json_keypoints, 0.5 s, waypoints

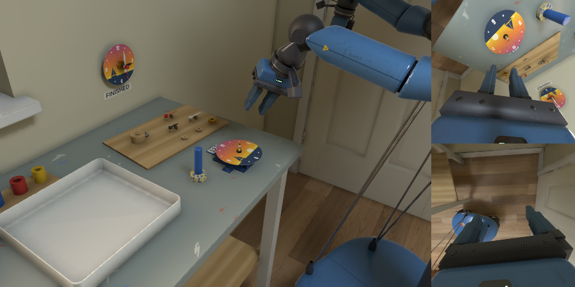R 546 -241 147, 16 5 -99, 43 -90 2, 94. L 360 304 145, 43 14 -89, 47 81 36, 30. Base. Camera -223 895 544, 66 -53 -53, -61 -79 2
{"right": {"points": [526.1, -247.4, 265.1, 521.3, -189.7, 145.5, 569.9, -292.8, 148.2]}, "left": {"points": [308.1, 286.6, 251.7, 371.4, 324.0, 153.6, 347.9, 283.6, 135.8]}, "base": [0.0, 0.0, 0.000]}

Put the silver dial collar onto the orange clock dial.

{"right": {"points": [526.2, -245.4, 265.5, 521.4, -188.0, 145.8, 570.0, -291.1, 148.7]}, "left": {"points": [308.3, 288.3, 251.1, 371.5, 325.5, 152.9, 348.0, 285.1, 135.2]}, "base": [-12.8, 108.5, -0.147]}
